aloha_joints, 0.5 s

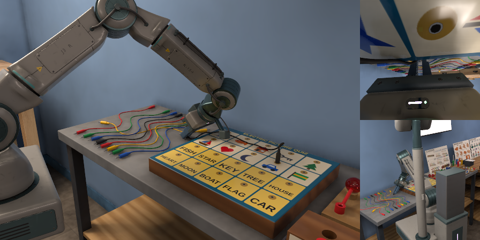R joints -5 50 -26 88 56 82 33, 593 29 837, -15 67 -73, -97 -23 -1, 10. Torso joints 437. Base. Camera 96 -759 1222, 48 81 -34, 86 -51 0
[-0.084, 0.872, -0.446, 1.527, 0.984, 1.437, 0.575, 0.09, 0.437, 0.000, 0.000, 0.000]

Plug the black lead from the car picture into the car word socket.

[-0.090, 0.865, -0.454, 1.516, 0.976, 1.459, 0.584, 0.00, 0.438, 0.000, 0.000, 0.001]
